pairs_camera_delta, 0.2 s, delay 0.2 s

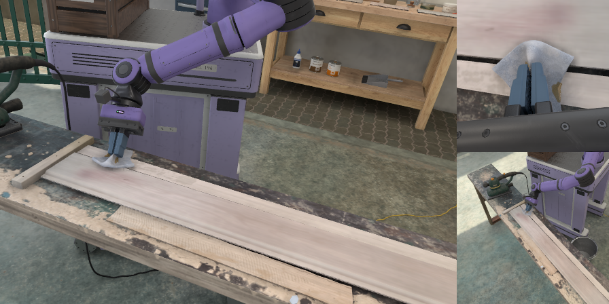R -261 -3 890, -14 96 -25, -99 -12 6, 3. Camera 1285, 9 -86 -50

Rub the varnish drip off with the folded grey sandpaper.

position x=-11 y=-4 z=+3 rotation rx=+0.3 ry=+0.0 rz=+0.1 grip=-3
